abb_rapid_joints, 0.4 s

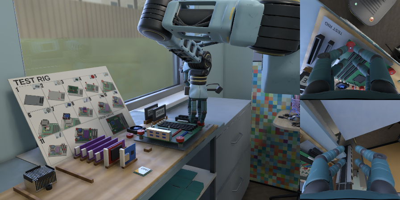R joints 100 49 -111 69 -65 97 -51, 489 -331 133, -35 14 -93, -38 -92 0, 23, tips 19 -20 131, 19 19 131, -19 19 131, -19 -19 131. L joints 101 4 -114 102 -86 68 -140, 364 -42 62, 5 4 -100, -57 82 0, 10, tips 19 14 131, 19 -12 131, -19 -13 131, -19 13 131. Torso joints 676. Base. Camera -5 783 342, 56 -80 -22, -82 -56 -5
T_ROB_R: MoveAbsJ [99.6,49.0,-111.1,68.5,-64.9,96.6,-50.6], vmax, fine, tool0;
T_ROB_R: g_MoveTo 23.0;
T_ROB_R: Set_thumb [18.6,-19.9,131.0];
T_ROB_R: Set_index [18.6,19.4,130.9];
T_ROB_R: Set_middle [-18.6,18.9,130.7];
T_ROB_R: Set_ring [-18.6,-18.9,130.9];
T_ROB_L: MoveAbsJ [101.3,4.0,-114.0,101.9,-85.9,67.7,-139.9], vmax, fine, tool0;
T_ROB_L: g_MoveTo 9.8;
T_ROB_L: Set_thumb [18.9,14.3,131.0];
T_ROB_L: Set_index [18.6,-11.7,130.7];
T_ROB_L: Set_middle [-18.6,-12.9,130.6];
T_ROB_L: Set_ring [-18.6,13.5,130.8];
Set_torso [675.8];
Set_base [0.0,0.0,0.0];

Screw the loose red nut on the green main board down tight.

T_ROB_R: MoveAbsJ [99.6,48.8,-111.1,68.1,-64.9,96.7,-50.8], vmax, fine, tool0;
T_ROB_R: g_MoveTo 23.2;
T_ROB_R: Set_thumb [18.6,-19.9,130.9];
T_ROB_R: Set_index [18.6,19.2,131.0];
T_ROB_R: Set_middle [-18.6,19.2,130.3];
T_ROB_R: Set_ring [-18.6,-18.4,130.4];
T_ROB_L: MoveAbsJ [100.6,3.7,-114.3,101.6,-87.4,67.1,-149.2], vmax, fine, tool0;
T_ROB_L: g_MoveTo 17.0;
T_ROB_L: Set_thumb [18.9,14.1,132.0];
T_ROB_L: Set_index [18.6,-18.9,132.8];
T_ROB_L: Set_middle [-18.6,-13.8,130.9];
T_ROB_L: Set_ring [-18.6,13.8,131.0];
Set_base [-0.1,0.0,0.0];
